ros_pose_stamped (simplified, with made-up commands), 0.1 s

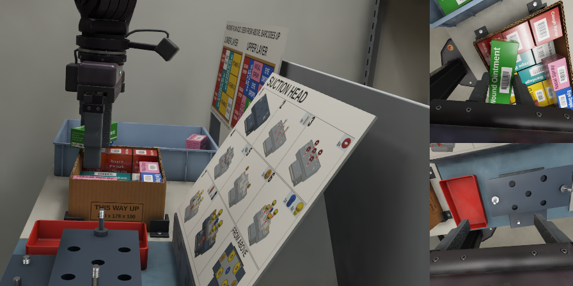R 408 -349 220, 0 0 -100, 0 -100 0, 110. L 352 95 164, 1 1 -100, 91 -42 1, 39. Base. Camera 491 -1118 409, 10 97 -22, 99 -8 9
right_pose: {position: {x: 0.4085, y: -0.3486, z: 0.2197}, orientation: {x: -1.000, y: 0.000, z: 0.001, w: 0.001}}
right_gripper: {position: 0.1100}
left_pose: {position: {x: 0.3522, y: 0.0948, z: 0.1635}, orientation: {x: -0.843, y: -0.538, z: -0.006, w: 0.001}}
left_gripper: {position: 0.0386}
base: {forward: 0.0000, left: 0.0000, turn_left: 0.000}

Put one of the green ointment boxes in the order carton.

right_pose: {position: {x: 0.4084, y: -0.3486, z: 0.2200}, orientation: {x: -1.000, y: 0.000, z: 0.001, w: 0.000}}
left_pose: {position: {x: 0.3553, y: 0.0635, z: 0.1630}, orientation: {x: -0.798, y: -0.602, z: -0.005, w: -0.003}}
left_gripper: {position: 0.0324}
